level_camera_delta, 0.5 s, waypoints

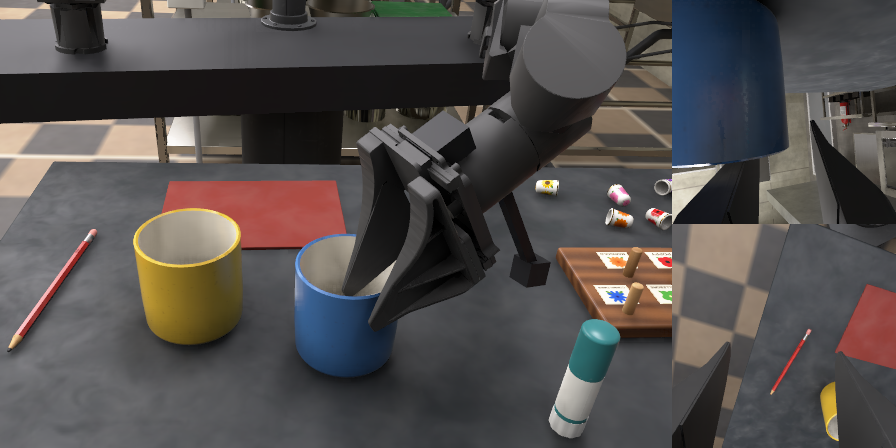R -308 130 598, -1 100 1, 96 1 29, 75. L 39 294 352, -77 49 -40, 47 1 -89, 37. Camera 374, 3 54 84, 100 -5 0

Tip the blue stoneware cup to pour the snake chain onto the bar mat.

L500505498500499500463
